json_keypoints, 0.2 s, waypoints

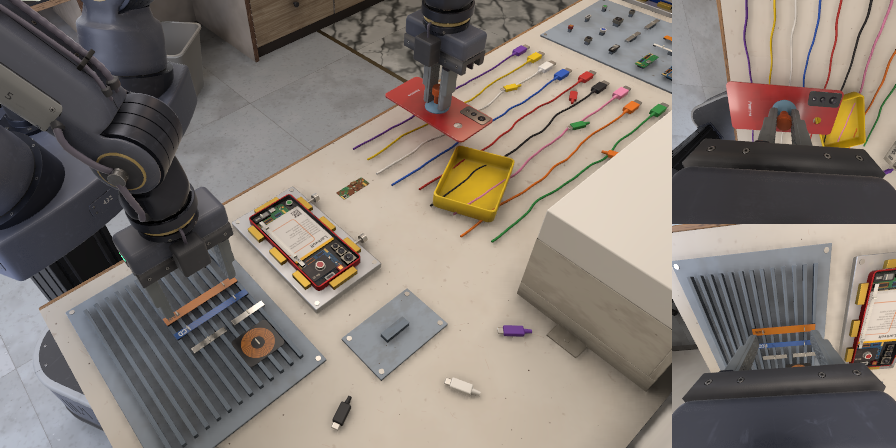R 416 -186 846, 0 0 -100, 46 89 0, 75. L 592 235 879, 0 0 -100, 89 -46 0, 18. Camera 738 -456 1372, -29 60 -75, 92 39 -5
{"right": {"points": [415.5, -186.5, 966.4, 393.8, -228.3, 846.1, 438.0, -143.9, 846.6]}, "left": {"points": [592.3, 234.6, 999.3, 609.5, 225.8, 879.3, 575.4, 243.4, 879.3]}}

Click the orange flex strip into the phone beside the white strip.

{"right": {"points": [415.5, -186.1, 963.8, 393.9, -228.1, 843.7, 437.6, -143.6, 844.0]}, "left": {"points": [592.3, 234.6, 999.4, 601.4, 230.0, 879.4, 583.4, 239.4, 879.4]}}
